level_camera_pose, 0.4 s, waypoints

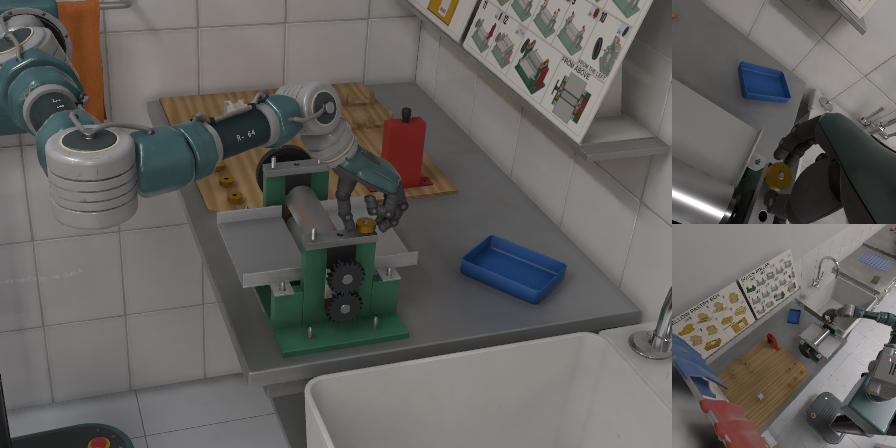R 84 710 1209, -1 100 1, 96 0 26, 33, tips 15 23 125, 24 71 126, 6 71 125, -10 40 66, -22 39 59. Base. Camera 1739, 3 51 86, 100 -6 0
R521678552499600501596500526033t500500500i500500500m500500500r500500500l500500500 B500500500

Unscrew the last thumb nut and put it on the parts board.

R521678552499600501584501446034r500500499l500500499
